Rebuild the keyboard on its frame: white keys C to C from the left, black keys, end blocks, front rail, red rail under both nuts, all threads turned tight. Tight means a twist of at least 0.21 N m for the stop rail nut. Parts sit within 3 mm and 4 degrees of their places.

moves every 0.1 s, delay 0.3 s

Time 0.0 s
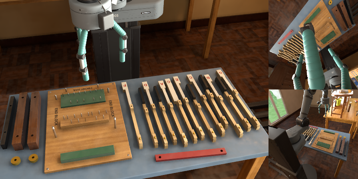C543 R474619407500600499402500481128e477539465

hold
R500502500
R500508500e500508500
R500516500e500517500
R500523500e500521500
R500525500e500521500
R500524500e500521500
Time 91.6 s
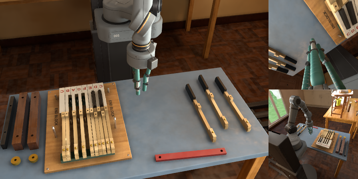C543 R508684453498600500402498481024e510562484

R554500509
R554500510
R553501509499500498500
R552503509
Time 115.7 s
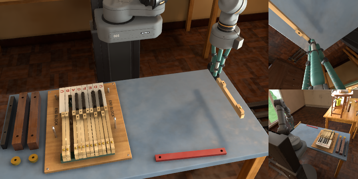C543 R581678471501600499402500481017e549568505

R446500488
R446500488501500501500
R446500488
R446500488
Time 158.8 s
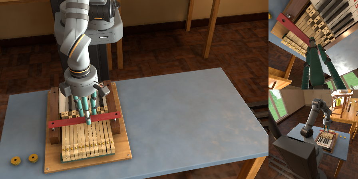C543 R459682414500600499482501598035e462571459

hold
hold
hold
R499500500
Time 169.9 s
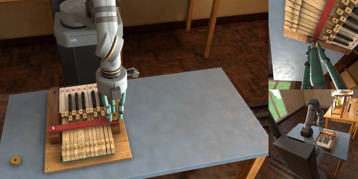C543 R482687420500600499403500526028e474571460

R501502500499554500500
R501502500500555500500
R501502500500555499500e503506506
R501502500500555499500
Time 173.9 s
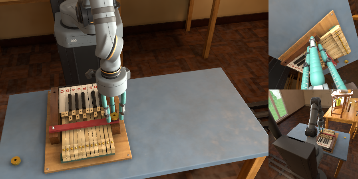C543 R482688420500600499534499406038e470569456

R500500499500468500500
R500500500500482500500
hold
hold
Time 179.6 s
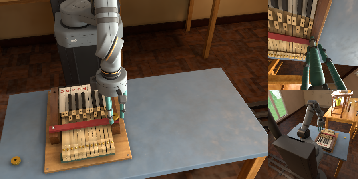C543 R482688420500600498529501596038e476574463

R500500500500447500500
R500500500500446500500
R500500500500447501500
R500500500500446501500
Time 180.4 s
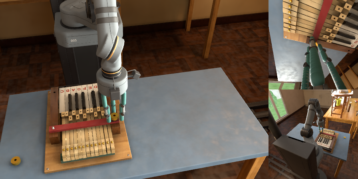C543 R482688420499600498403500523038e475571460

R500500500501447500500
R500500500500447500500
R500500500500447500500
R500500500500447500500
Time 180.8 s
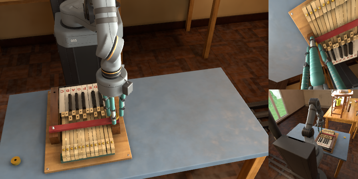C543 R482688420500600498417499444038e473570459

R499500500501446501500
R499500500500446501500
R500500500500446500500
R500500500500447500500
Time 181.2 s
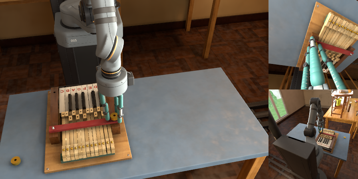C543 R482688420500600498483498401038e472569457

R500500500501448500500
R500500500501457500500
R500500500500468500500
R500500500500482500500
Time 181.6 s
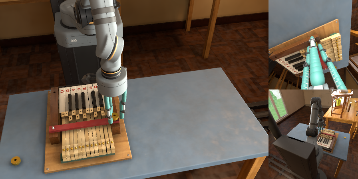C543 R482688420500600498560499420038e470569456

hold
hold
R500500500500501500480
hold
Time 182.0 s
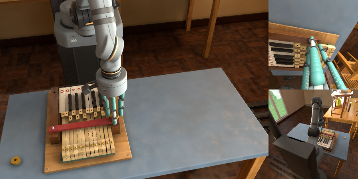C543 R482688420500600499591500459038e468569455

hold
hold
hold
hold
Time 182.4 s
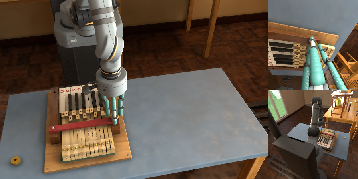C543 R482688420500600499591500459035e468569455

hold
hold
R500500500500512500500
R500500500500526500500
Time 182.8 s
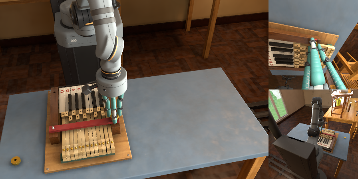C543 R482688420500600499591500459028e468569455

R500500500499539500500e506500504
R500500500499549499500
R500500500500552500500
R500500500500553500500
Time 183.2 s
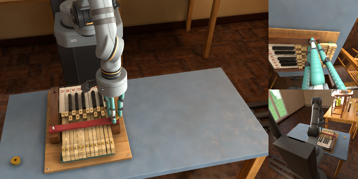C543 R482688420500600499581500442028e469569455

R500500500499554499500
R500500500500554499500
R500500500500554499500
R500500499499553500500
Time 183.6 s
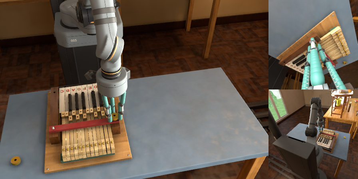C543 R482688420500600499528499404028e471569456

R500500499499553500500
R500500499499554499500
R500500499499553499500e504503506
R500500500499553500500
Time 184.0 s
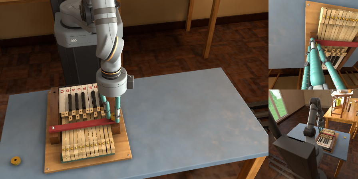C543 R482688420500600499449499414028e472570457

R500500500499554500500
R500500500499553499500
R500500500499553500500
R500500500500553500500
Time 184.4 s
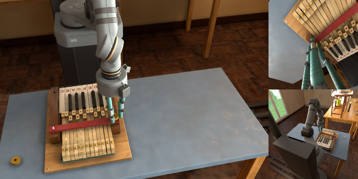C543 R482688420500600499401500489028e474571459

R500500500500554500500
R500500500499553500500
R500500500500554500500
R500500500500554500500
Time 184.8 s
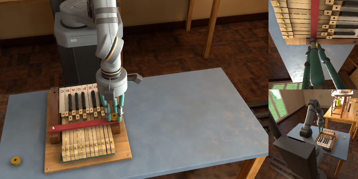C543 R482688420500600499424501565028e475572460

R500500500499553500500
R500500500499554500500
R501500500500554500500
R501500500500551499500
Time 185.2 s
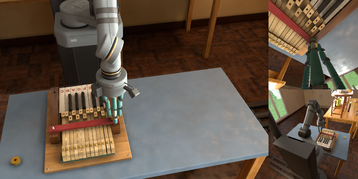C543 R482688420500600499495501600028e476574462

R501500500500543499500
R501500500500532500510
R501500500500518500500
hold
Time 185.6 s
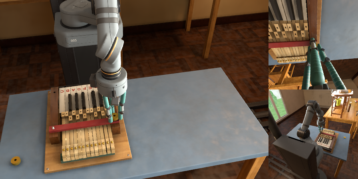C543 R482689420500600499568501573028e477575463

hold
hold
hold
R500500500500488500500
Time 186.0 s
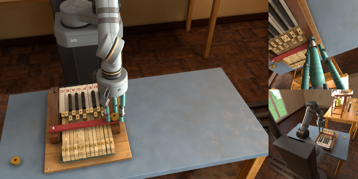C543 R482688420499600499587501549038e477575463

R500500500500474500500
R500500500500460500500e500500501
R500500500500451500500
R500500500500447500500
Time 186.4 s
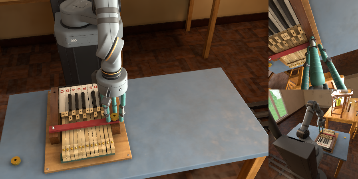C543 R482689420500600499580501560038e477575463

R499500500500446500500
R499500500500446500500
R500500500500446500500
R500500500500447500500
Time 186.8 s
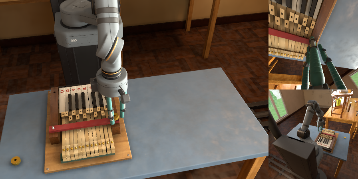C543 R482689420500600499529501596038e477575463

R500500499500447500500
R500500500500447500500
R500500500500446500500
R500500501501446500500
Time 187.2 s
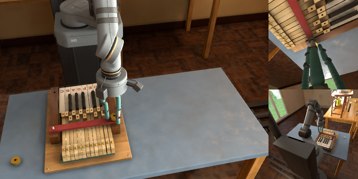C543 R482689420500600498442501581038e476573461

R500500500501447500500
R500500500500447500500
R500500500500446500500
R500500500500446500500
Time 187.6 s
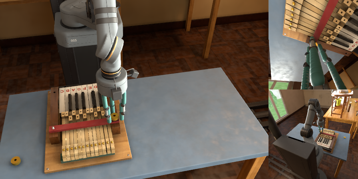C543 R482689420500600499401500513038e474572460

R500500500500446500500
R500500500500447501500
R500500500500447501500
R500500500501447500500
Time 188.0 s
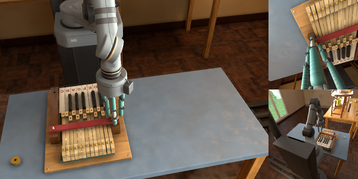C543 R482689420500600498423499437038e473570458

R499500500501447500500
R499500500500446500500
R500500500500446500500e499499499
R500500500500446500500
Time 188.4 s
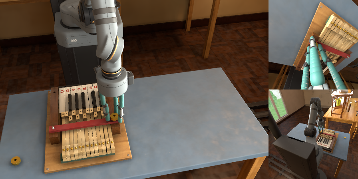C543 R482689420500600499493499400038e472570457

R501500500500449500500
R500500500500457501500
R499500500500468501500
R500500500500482500500
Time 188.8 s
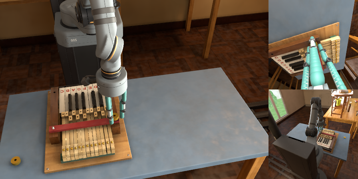C543 R482689420500600498568499427038e470569456

hold
hold
R500500500500501500480
hold
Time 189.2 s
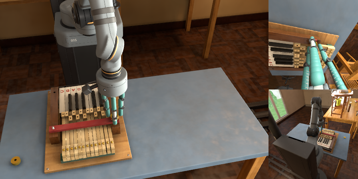C543 R482689420500600498591499460038e469569455

hold
hold
hold
hold
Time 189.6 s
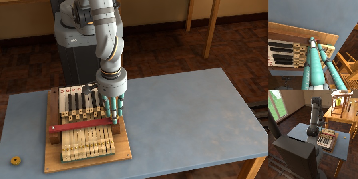C543 R482689420500600498591499459030e469569455

hold
hold
R500500500500512500500
R500500500500527500500
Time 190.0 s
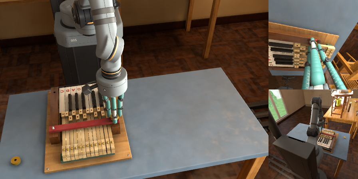C543 R482689420500600498591499459028e469569455

R500500500500540500500
R500500500500549499500
R500500500500553499500
R500500500500553499500
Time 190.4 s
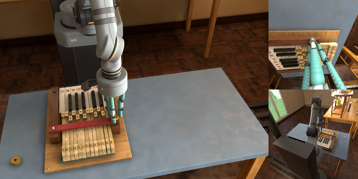C543 R482689420500600498577499436028e470569455

R500500500500554499500
R500500500500554499500
R500500500500554499500
R500500500499553499500
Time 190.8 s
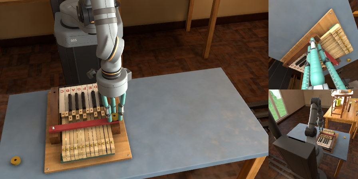C543 R482689420500600499508499400028e471569456

R500500500499553499500
R500500500500553500500e505504506
R500500500500553500500
R500500500499554500500
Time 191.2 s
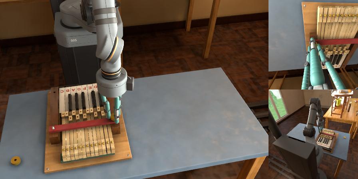C543 R482689420500600499432499426028e472570457

R500500500499553500500
R500500500499554499500
R501500500499553499500
R501500500500553500500
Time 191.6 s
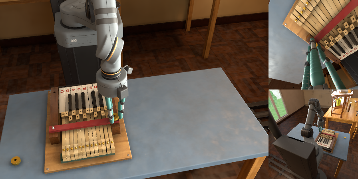C543 R482689420500600499400500499028e474572459

R501500500500554500500
R501500500500554500500
R501500500500554499500
R501500500499553499500
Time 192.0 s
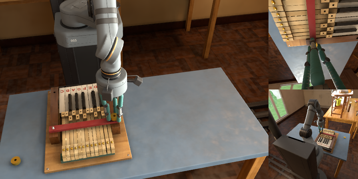C543 R482689420500600499423501564028e475573460

R501500500499553500500
R501500500500553500500
R501500500500553499500
R501500500500552499500
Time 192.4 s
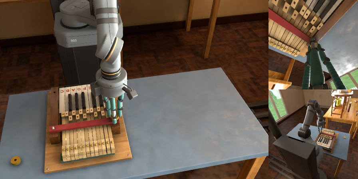C543 R482689420500600499505501600028e476574462

R501500500500544500500
R501500500499532500510
R501500500499518500500
R500500500500506500500
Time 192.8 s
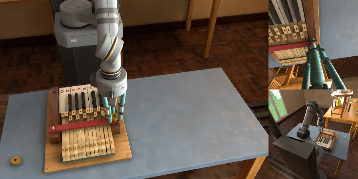C543 R482689420500600499574501567028e477575463

hold
hold
hold
hold
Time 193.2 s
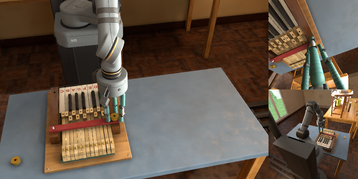C543 R482689420500600498587501549038e477575464

R500500500500488500500
R500500500500473500500
R500500500500460500500
R500500499500452500500e499499498
R500500500500447500500
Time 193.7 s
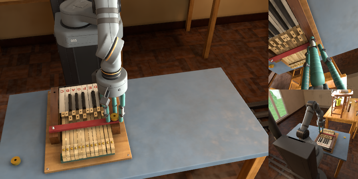C543 R482689420500600498586501551038e477575464

R500500500500446500500
R500500500500447500500
R500500500500447500500
R500500500500447500500
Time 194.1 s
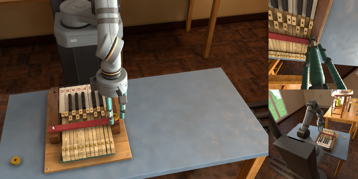C543 R482689420500600498529502596038e476575463

R500500500500446500500
R500500499500447500500
R500500500500447501500
R499500500500447501500
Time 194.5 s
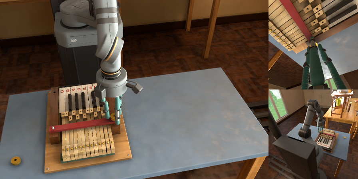C543 R482689420500600498450501587038e476573461

R500500500501446500500
R500500500501447500500
R500500500500447500500
R500500501500447500500
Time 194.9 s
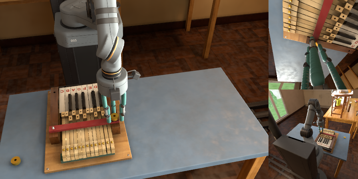C543 R482689420499600498403500523038e475572460

R500500500500447500500e498499498
R500500500501446500500
R500500500501446501500
R499500500500447501500
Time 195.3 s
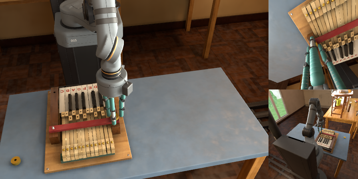C543 R482689420500600498416499445038e473570458

R499500500500447500500
R500500500500447500500
R500500499500446500500
R500500500501447500500
